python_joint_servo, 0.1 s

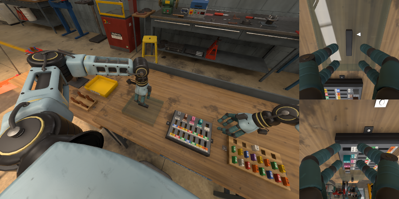R joints 91 60 -107 98 -66 60 25, 476 -199 97, -3 46 -89, -100 -7 0, 28, tips 19 -22 131, 19 22 132, -19 22 131, -19 -22 131. L joints 92 63 -101 117 -93 81 57, 424 240 113, 0 0 -100, 100 6 0, 38, tips 19 27 131, 19 -27 131, -19 -27 131, -19 27 131. Torso joints 773. Base. Camera 120 35 586, 54 29 -79, 47 -88 0
right.servo_j([1.590, 1.043, -1.860, 1.711, -1.158, 1.055, 0.429])
right.gripper.move(0.028)
right.move_thumb(0.019, -0.022, 0.131)
right.move_index(0.019, 0.022, 0.132)
right.move_middle(-0.019, 0.022, 0.131)
right.move_ring(-0.019, -0.022, 0.131)
left.servo_j([1.606, 1.097, -1.761, 2.033, -1.631, 1.415, 1.002])
left.gripper.move(0.038)
left.move_thumb(0.019, 0.027, 0.131)
left.move_index(0.019, -0.027, 0.131)
left.move_middle(-0.019, -0.027, 0.131)
left.move_ring(-0.019, 0.027, 0.131)
torso.move(0.773)
base.move(0.000, 0.000, 0.000)

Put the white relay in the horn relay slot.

right.servo_j([1.622, 1.148, -1.898, 1.637, -1.094, 1.130, 0.246])
right.move_index(0.019, 0.023, 0.132)
right.move_middle(-0.019, 0.021, 0.131)
right.move_ring(-0.019, -0.021, 0.131)
left.servo_j([1.608, 1.096, -1.760, 2.034, -1.629, 1.419, 1.002])
left.move_thumb(0.019, 0.027, 0.130)
torso.move(0.772)
